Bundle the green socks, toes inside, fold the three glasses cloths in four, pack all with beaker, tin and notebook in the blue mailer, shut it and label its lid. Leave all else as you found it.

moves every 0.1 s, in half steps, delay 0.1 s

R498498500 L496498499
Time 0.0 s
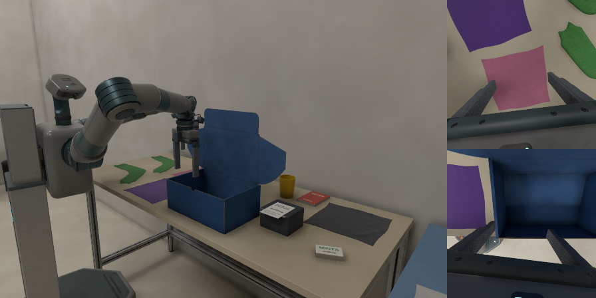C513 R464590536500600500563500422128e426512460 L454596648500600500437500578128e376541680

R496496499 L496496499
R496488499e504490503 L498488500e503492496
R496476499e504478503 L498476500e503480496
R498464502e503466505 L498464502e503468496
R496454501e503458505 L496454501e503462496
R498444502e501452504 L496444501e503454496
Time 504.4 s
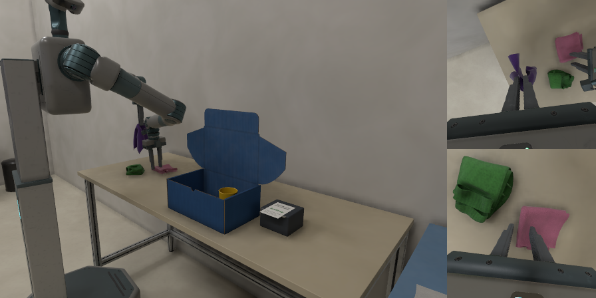C513 R403627667504600504571494571039e441536594 L369569720500600500558500418009e289477733

hold
hold
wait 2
R498500498
R498502498
R498504498
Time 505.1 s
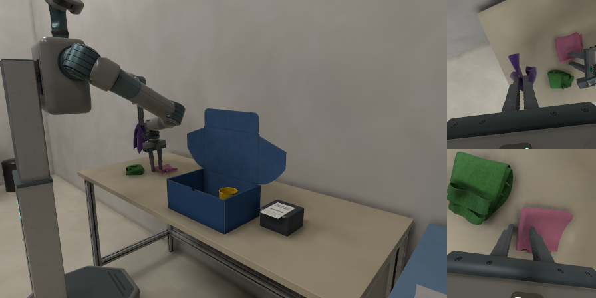C513 R403629667504600505571494570039e441537594 L369569720500600500558500418009e289477733

R500504498
R500504498
R500504498
R500504498
R500504498500500500495
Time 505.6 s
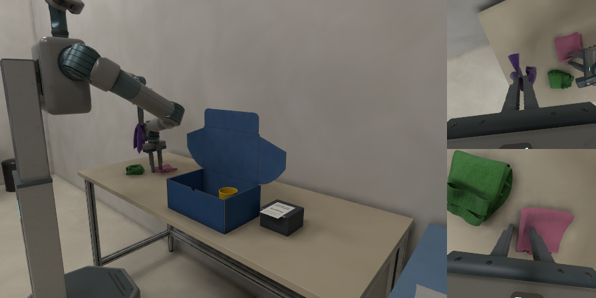C513 R403631667504600505571494570039e440538594 L369569720500600500558500418009e289477733

R500504498
R502504500500500498496
R504504501
R506504503502500498495
R508502503
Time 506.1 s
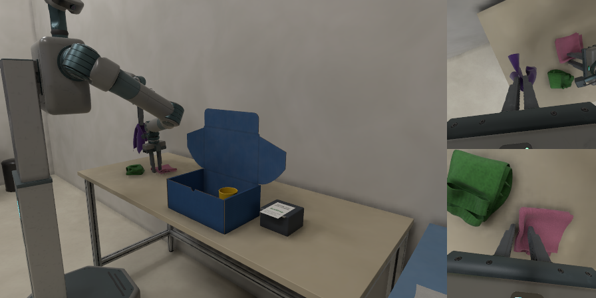C513 R403631667505600504571494571026e440538594 L369569719500600500558500418009e289477733

R508502503504500499496
R508502503
R504502503503500496494
R506502503503500496500
R504502503503500496496
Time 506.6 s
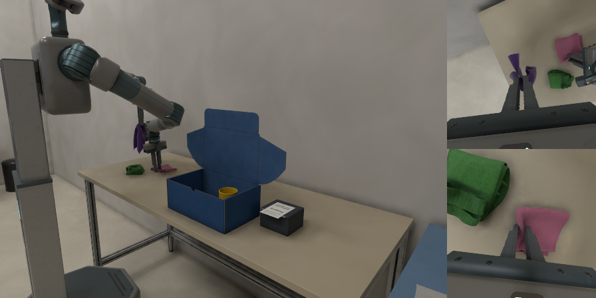C513 R404631668506600506570492571017e440537594 L369569720500600500558500418009e289477733

R506502503
R506502503504500499496
R506502503504500499500
hold
R502502500502500498500
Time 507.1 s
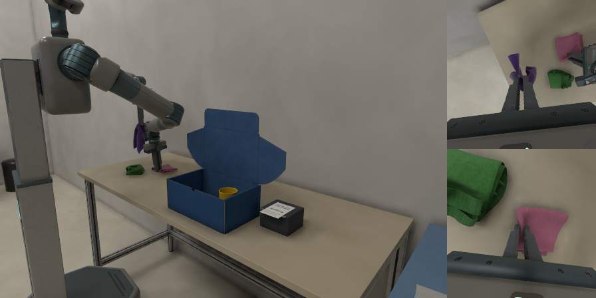C513 R405631669507599508570490570011e440537594 L369569720500600500558500418009e289477733

hold
hold
hold
R504502501500500498497
R506500503500500498504
R506500503502500500504
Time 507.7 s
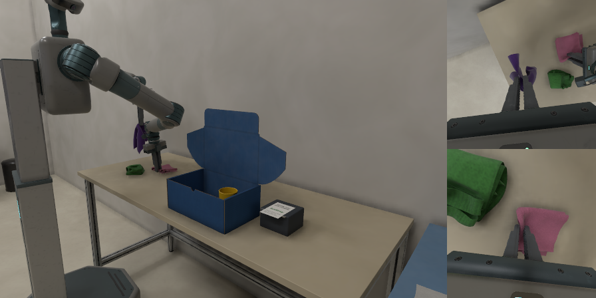C513 R405631670508599508570489570009e440537594 L369569720500600500558500418009e289477733

R506500503
R506500501500500500504
hold
R502500498500500500504
R500500498
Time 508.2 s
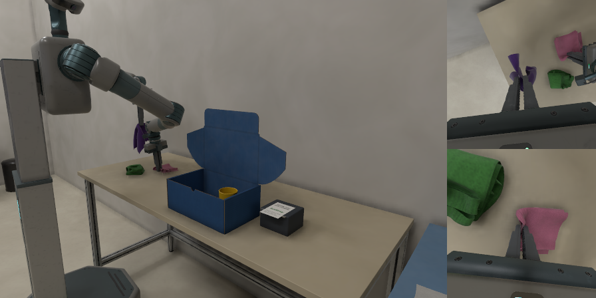C513 R406631670508599508570489571005e440537594 L369569720500600500558500418009e289477733

R500500498500500500504
hold
hold
hold
R500490498
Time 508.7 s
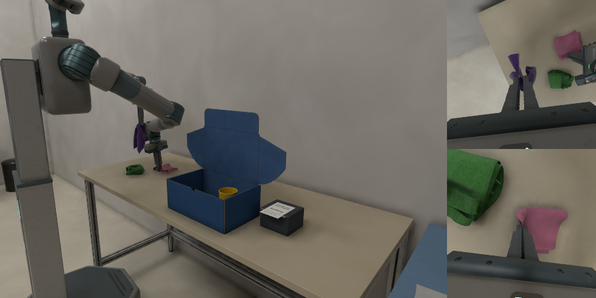C513 R406631670508599508570489571002e440537594 L369569720500600500558500418009e289477733

R502482498500500502500
R506468501497500504500
R506460503495500503500
R505456505495500503500
R505456505495500503500
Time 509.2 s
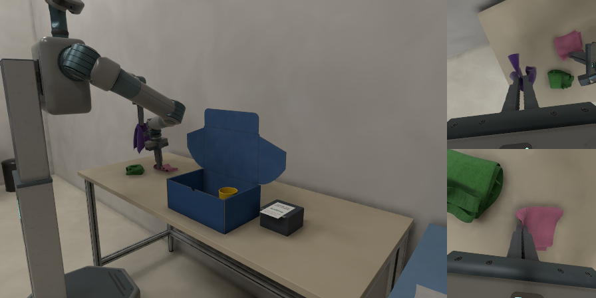C513 R407625671506600506570491571002e442534595 L369569720500600500558500418009e289477733

R506464503495500503500
R504474501495500503500
hold
R500492498
R500496498
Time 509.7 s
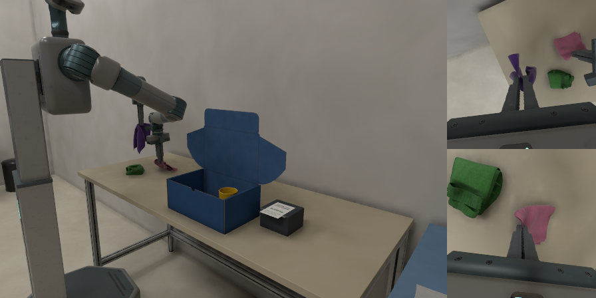C513 R408619672504600503570495571002e443531596 L369569720500600500558500418009e289477733

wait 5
R498498498
hold
hold
hold
R502486500500500502500
R504472503
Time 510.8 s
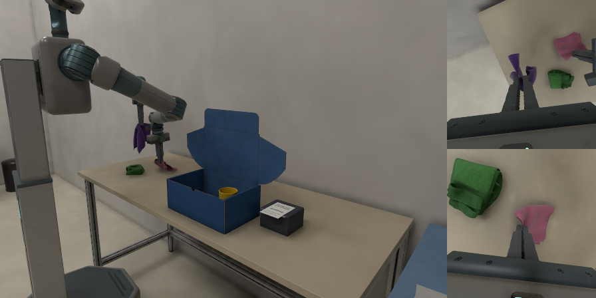C513 R408619672504600503570495571002e443531596 L369569720500600500558500418009e289477733

R509452505497500506500
R509438505495500505500
R508428501495500505500
R503426494e517458507
R498428486497500504500e520460501
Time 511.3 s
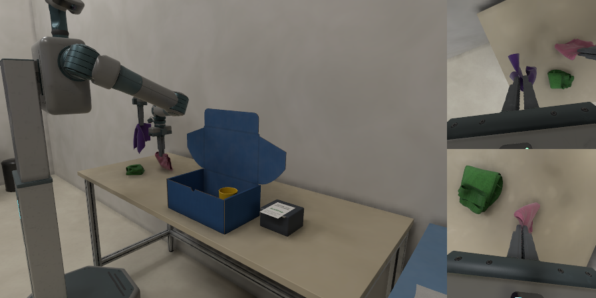C513 R409606673501600501570499571002e446524597 L369569720500600500558500418009e289477733

R497432479
R495448479
R496462483
R497478490
hold
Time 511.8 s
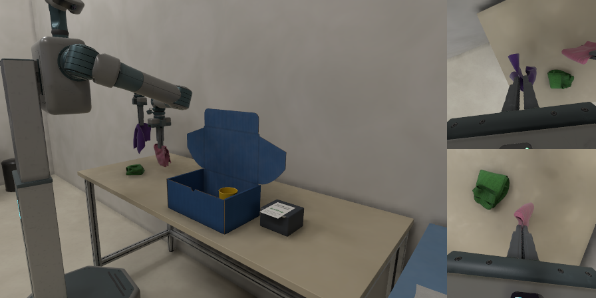C513 R409595670499600500570500571002e450518596 L369569720500600500558500418009e289477733

hold
hold
hold
hold
hold
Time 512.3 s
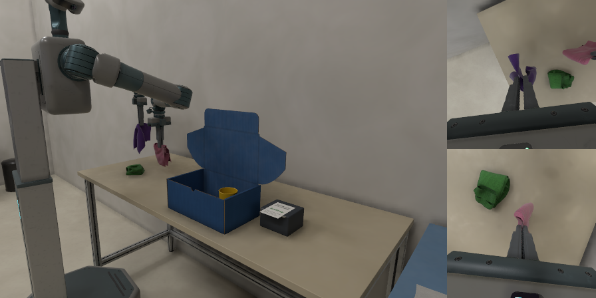C513 R409595670499600500570500571002e450518596 L369569720500600500558500418009e289477733

hold
hold
hold
hold
R499490480500506498500
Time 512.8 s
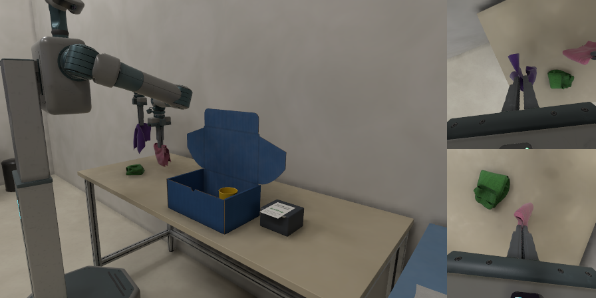C513 R409595670499600500570500571002e450518596 L369569720500600500558500418009e289477733

R500482460500512498500
R498468429500522500500
R497458407500530500500
R495452392500536500500
R496450386498538500500
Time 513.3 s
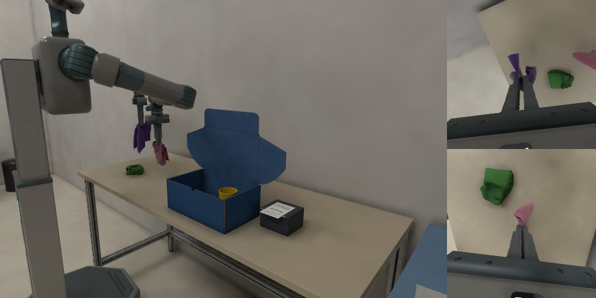C513 R409588656501600501582498558002e458517585 L369569720500600500558500418009e289477733

R500452387498538502500
R506454388498538502500e541486427
R514456391498538502500
R522458392498538500500
R528460391498538502500
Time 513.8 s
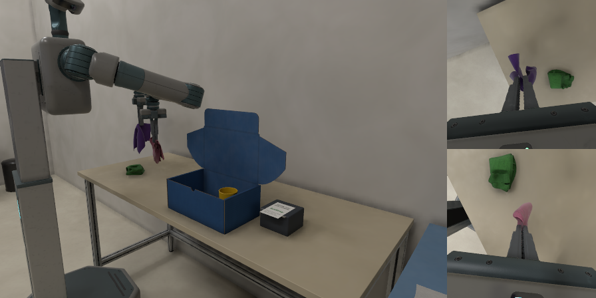C513 R411578632501600501595499531002e467515568 L369569720500600500558500418009e288478733

R534460390498538502500
R538460388498538502500
R541460387498538500500
R545464387498538500500
R548466390498538500500
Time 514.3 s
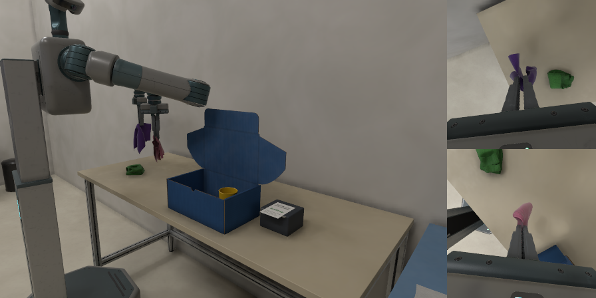C513 R420570607501600501600499502002e474510543 L369569720500600500558500418009e288478733

R554472393498538500500
R558476395498536500500
R563484398498536500500
R567490403498534500500
R570496405500532500500
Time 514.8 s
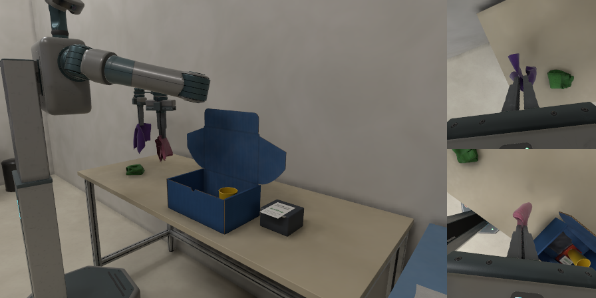C513 R433565585501600500597499474002e474504511 L369569719500600500558500418009e288478733

R576498408500530500500e464460359
R582500411500530500500
R583498413500528500500
R585500413500528498500
R585500415498528498500
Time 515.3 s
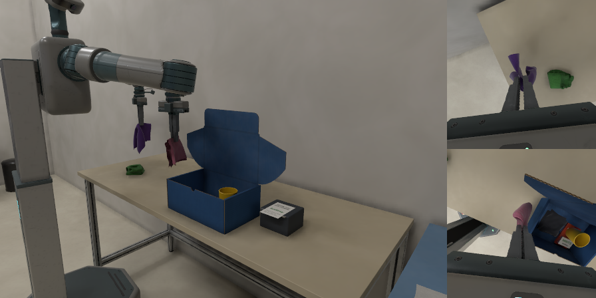C513 R451565565500600500588500453002e464496481 L369569719500600500558500418009e289478733

R587500418498528498500
R584502419500528500500
R586508423500524498500
R586516425500518498500
R587534430498514498500
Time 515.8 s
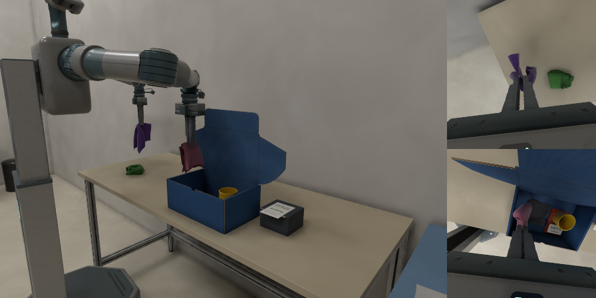C513 R471567547500600500578500437002e453490464 L369569719500600500558500418009e289478733

R584552433500510498500
R575568442500508498500
R562578450500506498500
R544586462
R533588470
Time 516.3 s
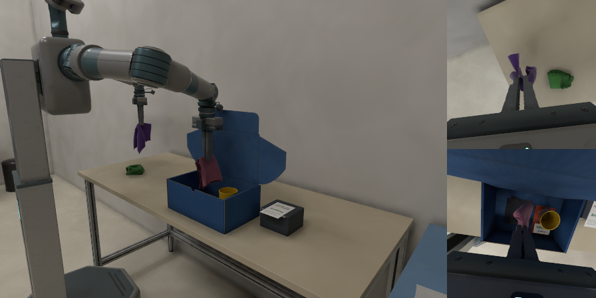C513 R487582535500600500574500432002e451491461 L369569719500600500558500418009e289478733

R521574479
R512554486
R505528493
hold
R498500500
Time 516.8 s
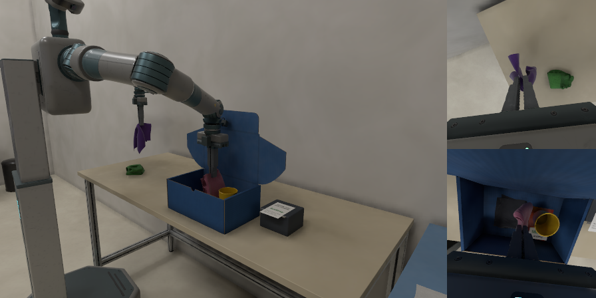C513 R491594532500600500574500432002e451494463 L369569719500600500558500418009e289478733

hold
hold
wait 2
R496498501
R495498503
hold
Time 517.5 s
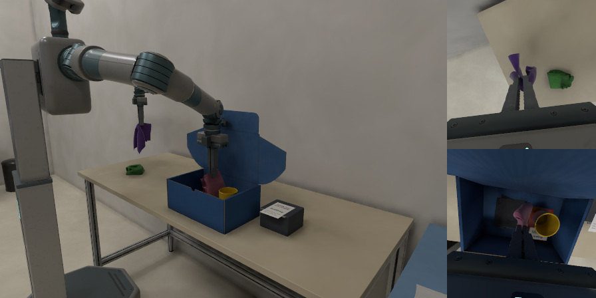C513 R491594532500600500574500432002e452494463 L369569719500600500558500418009e289478733

hold
hold
hold
hold
hold
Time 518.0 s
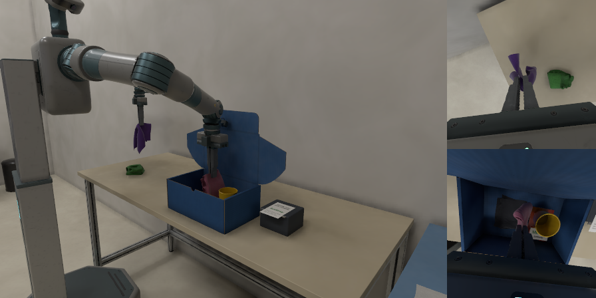C513 R491594532500600500574500432002e452494463 L369569719500600500558500418009e289478733

R494506501
R489516506500502500500
R482532514
R479542519e515514520
R475548523498500498500
R472548524497500495500
